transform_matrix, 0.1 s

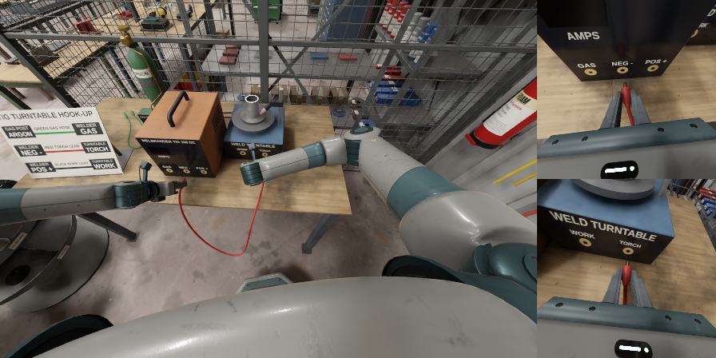R 651 -74 58, 67 -23 -70, -24 -97 8, 21. L 606 295 56, 61 -23 -76, -20 -97 13, 20. Base. Head -9 55. Camera 127 -10 707, 56 -9 -82, -16 -99 0
right matrix: 0.699 -0.240 0.674 0.651 -0.113 -0.967 -0.228 -0.074 0.706 0.083 -0.703 0.058; gripper: 0.021
left matrix: 0.767 -0.201 0.609 0.606 -0.070 -0.970 -0.232 0.295 0.637 0.135 -0.759 0.056; gripper: 0.020
base: 0.000 0.000 0.000
head: -0.161 0.961

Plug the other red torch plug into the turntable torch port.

right matrix: 0.699 -0.239 0.674 0.660 -0.112 -0.967 -0.227 -0.075 0.706 0.083 -0.703 0.058; gripper: 0.000
left matrix: 0.767 -0.205 0.608 0.615 -0.076 -0.970 -0.231 0.293 0.637 0.131 -0.760 0.057; gripper: 0.000
